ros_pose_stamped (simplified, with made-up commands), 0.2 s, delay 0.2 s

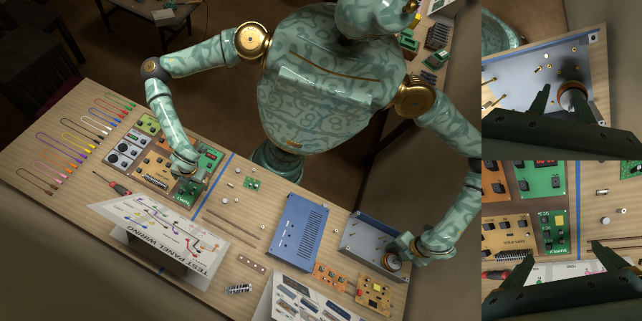R 394 -314 130, 0 1 -100, 0 100 1, 110. L 348 503 68, 0 0 -100, 58 82 0, 43. Base. Camera 691 -104 1034, -45 -7 -89, -33 94 10
right_pose: {position: {x: 0.3940, y: -0.3135, z: 0.1299}, orientation: {x: -0.002, y: 1.000, z: 0.004, w: 0.001}}
right_gripper: {position: 0.1100}
left_pose: {position: {x: 0.3484, y: 0.5033, z: 0.0682}, orientation: {x: 0.303, y: 0.953, z: -0.002, w: 0.000}}
left_gripper: {position: 0.0433}
base: {forward: 0.0000, left: 0.0000, turn_left: 0.000}

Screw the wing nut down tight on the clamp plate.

right_pose: {position: {x: 0.3941, y: -0.3131, z: 0.1300}, orientation: {x: -0.002, y: 1.000, z: 0.004, w: 0.001}}
left_pose: {position: {x: 0.3652, y: 0.5202, z: 0.0682}, orientation: {x: 0.298, y: 0.954, z: 0.001, w: 0.001}}
left_gripper: {position: 0.0440}
base: {forward: 0.0000, left: 0.0002, turn_left: 0.000}
